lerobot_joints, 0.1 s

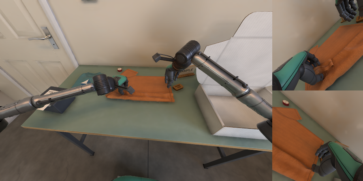R joints 73 32 -55 95 44 -90 47, 599 -111 69, -14 -1 -99, 99 1 -14, 30, tips 15 24 124, 21 69 125, 4 69 125, -13 70 122, -28 72 109. L joints 73 54 -75 118 26 -62 62, 570 134 30, 25 0 -97, -95 17 -25, 30, tips 15 -24 125, 21 -69 125, 4 -70 125, -13 -70 122, -28 -72 109. Torso joints 179. Base. Head 7 33. Camera 178 10 425, 70 9 -71, 11 -99 -2
{"right_j1.pos": 73.4, "right_j2.pos": 31.5, "right_j3.pos": -55.0, "right_j4.pos": 94.6, "right_j5.pos": 43.8, "right_j6.pos": -90.5, "right_j7.pos": 47.0, "right_grip.pos": 31, "right_thumb_x.pos": 15.1, "right_thumb_y.pos": 24.2, "right_thumb_z.pos": 124.0, "right_index_x.pos": 20.9, "right_index_y.pos": 69.3, "right_index_z.pos": 125.4, "right_middle_x.pos": 4.0, "right_middle_y.pos": 69.3, "right_middle_z.pos": 125.1, "right_ring_x.pos": -12.9, "right_ring_y.pos": 69.9, "right_ring_z.pos": 121.9, "right_little_x.pos": -27.8, "right_little_y.pos": 72.2, "right_little_z.pos": 108.9, "left_j1.pos": 73.1, "left_j2.pos": 54.4, "left_j3.pos": -75.1, "left_j4.pos": 118.0, "left_j5.pos": 26.2, "left_j6.pos": -62.4, "left_j7.pos": 62.5, "left_grip.pos": 31, "left_thumb_x.pos": 15.0, "left_thumb_y.pos": -24.4, "left_thumb_z.pos": 124.9, "left_index_x.pos": 21.1, "left_index_y.pos": -69.2, "left_index_z.pos": 125.3, "left_middle_x.pos": 4.1, "left_middle_y.pos": -69.6, "left_middle_z.pos": 125.1, "left_ring_x.pos": -12.7, "left_ring_y.pos": -70.0, "left_ring_z.pos": 121.8, "left_little_x.pos": -27.6, "left_little_y.pos": -71.8, "left_little_z.pos": 109.3, "t1.pos": 179.1, "forward.pos": 0.0, "left.pos": 0.0, "turn_left.pos": 0.0, "pan.pos": 6.5, "tilt.pos": 33.2}

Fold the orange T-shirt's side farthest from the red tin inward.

{"right_j1.pos": 73.4, "right_j2.pos": 31.5, "right_j3.pos": -55.0, "right_j4.pos": 94.6, "right_j5.pos": 43.8, "right_j6.pos": -90.5, "right_j7.pos": 47.0, "right_grip.pos": 31, "right_thumb_x.pos": 15.0, "right_thumb_y.pos": 24.3, "right_thumb_z.pos": 124.0, "right_index_x.pos": 20.9, "right_index_y.pos": 68.8, "right_index_z.pos": 125.3, "right_middle_x.pos": 4.1, "right_middle_y.pos": 70.0, "right_middle_z.pos": 125.4, "right_ring_x.pos": -12.8, "right_ring_y.pos": 70.0, "right_ring_z.pos": 121.9, "right_little_x.pos": -27.7, "right_little_y.pos": 72.3, "right_little_z.pos": 108.8, "left_j1.pos": 73.3, "left_j2.pos": 54.2, "left_j3.pos": -75.0, "left_j4.pos": 117.8, "left_j5.pos": 26.3, "left_j6.pos": -62.4, "left_j7.pos": 62.4, "left_grip.pos": 29, "left_thumb_x.pos": 15.0, "left_thumb_y.pos": -27.9, "left_thumb_z.pos": 124.4, "left_index_x.pos": 21.1, "left_index_y.pos": -66.7, "left_index_z.pos": 125.3, "left_middle_x.pos": 4.1, "left_middle_y.pos": -67.1, "left_middle_z.pos": 125.1, "left_ring_x.pos": -12.7, "left_ring_y.pos": -67.5, "left_ring_z.pos": 121.8, "left_little_x.pos": -27.6, "left_little_y.pos": -69.3, "left_little_z.pos": 109.3, "t1.pos": 179.1, "forward.pos": 0.0, "left.pos": 0.1, "turn_left.pos": 0.0, "pan.pos": 6.5, "tilt.pos": 33.2}
